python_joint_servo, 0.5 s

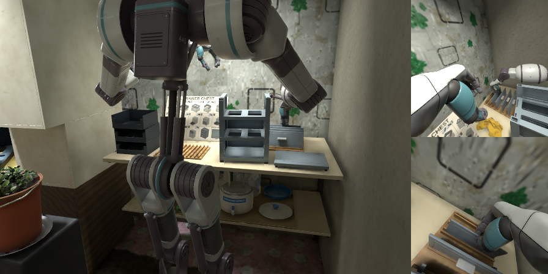R joints 63 18 -47 54 36 -57 16, 918 -153 855, -5 -1 -100, 99 15 -5, 0, tips 22 48 153, 30 68 155, 6 68 154. L joints 47 46 -15 114 76 -71 14, 657 197 1219, 6 -45 -89, -84 45 -29, 44, tips 21 -26 154, 30 -90 155, 5 -91 155. Torso joints 554. Base. Camera -778 -481 1253, 86 44 -27, 45 -89 -3
right.servo_j([1.102, 0.315, -0.815, 0.949, 0.632, -0.997, 0.286])
right.gripper.move(0.000)
right.move_thumb(0.022, 0.048, 0.153)
right.move_index(0.030, 0.068, 0.155)
right.move_middle(0.006, 0.068, 0.154)
left.servo_j([0.820, 0.802, -0.267, 1.990, 1.333, -1.244, 0.243])
left.gripper.move(0.044)
left.move_thumb(0.021, -0.026, 0.154)
left.move_index(0.030, -0.090, 0.155)
left.move_middle(0.005, -0.091, 0.155)
torso.move(0.554)
base.move(0.000, 0.000, 0.000)

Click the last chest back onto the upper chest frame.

right.servo_j([1.118, 0.339, -0.803, 1.039, 0.634, -1.081, 0.309])
right.move_thumb(0.025, 0.073, 0.143)
right.move_index(0.029, 0.051, 0.148)
right.move_middle(0.006, 0.061, 0.151)
left.servo_j([0.819, 0.803, -0.267, 1.991, 1.333, -1.243, 0.243])
left.gripper.move(0.045)
left.move_index(0.030, -0.091, 0.155)
